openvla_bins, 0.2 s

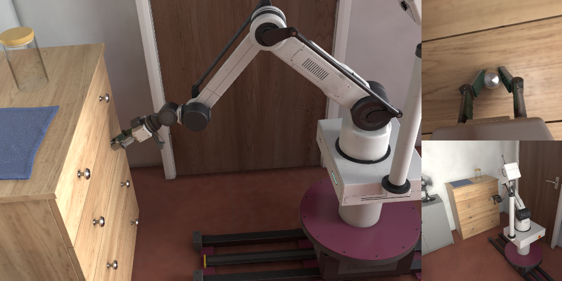R -361 13 1766, -85 44 30, 4 61 -79, 29. Base. Camera 1687, -7 -79 -61

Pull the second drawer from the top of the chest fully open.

134 128 128 128 128 128 1 128 128 128
